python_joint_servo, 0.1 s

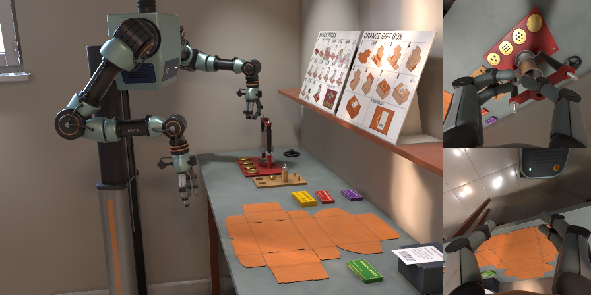R joints -45 6 137 4 -84 -85, 215 -248 128, 14 0 -99, 0 100 0, 74, tips 0 -46 145, 12 45 147, -12 45 147. L joints -13 70 111 65 -84 -97, 386 467 239, 3 2 -100, 45 89 3, 11, tips 0 15 129, 12 -13 130, -12 -13 130. Torso joints 937. Base. Camera 513 -1608 645, -13 96 -25, 99 13 -4
right.servo_j([-0.781, 0.112, 2.390, 0.071, -1.465, -1.487])
right.gripper.move(0.074)
right.move_thumb(0.000, -0.046, 0.145)
right.move_index(0.012, 0.045, 0.147)
right.move_middle(-0.012, 0.045, 0.147)
left.servo_j([-0.223, 1.223, 1.936, 1.137, -1.467, -1.691])
left.gripper.move(0.011)
left.move_thumb(0.000, 0.015, 0.129)
left.move_index(0.012, -0.013, 0.130)
left.move_middle(-0.012, -0.013, 0.130)
torso.move(0.937)
base.move(0.000, 0.000, 0.000)

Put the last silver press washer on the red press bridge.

right.servo_j([-0.781, 0.110, 2.390, 0.069, -1.467, -1.489])
left.servo_j([-0.177, 1.284, 1.817, 1.230, -1.455, -1.947])
left.gripper.move(0.000)
left.move_thumb(0.000, 0.013, 0.127)
left.move_index(0.012, -0.011, 0.129)
left.move_middle(-0.012, -0.011, 0.129)
